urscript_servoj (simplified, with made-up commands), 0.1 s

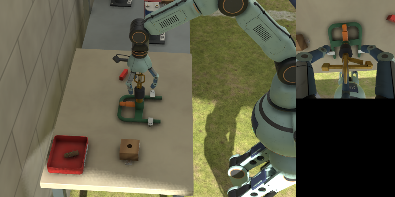R joints -6 30 85 -1 57 125, 541 57 992, 0 0 -100, -48 -88 0, 88, tips 0 -52 147, 45 26 146, -45 26 146. Torso joints 277. Base. Camera 310 1494 2265, 10 -73 -68, -99 -15 1
servoj([-0.1021, 0.5157, 1.4886, -0.0111, 1.0016, 2.1804])
rq_move(97)
set_thumb([0.000, -0.052, 0.147])
set_index([0.045, 0.026, 0.146])
set_middle([-0.045, 0.026, 0.146])
set_torso([0.277])
set_base([0.000, 0.000, 0.0000])

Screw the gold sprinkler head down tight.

servoj([-0.1023, 0.4679, 1.4383, -0.0104, 1.1006, 2.1686])
rq_move(94)
set_thumb([0.000, -0.053, 0.146])
set_index([0.046, 0.026, 0.146])
set_middle([-0.046, 0.027, 0.146])
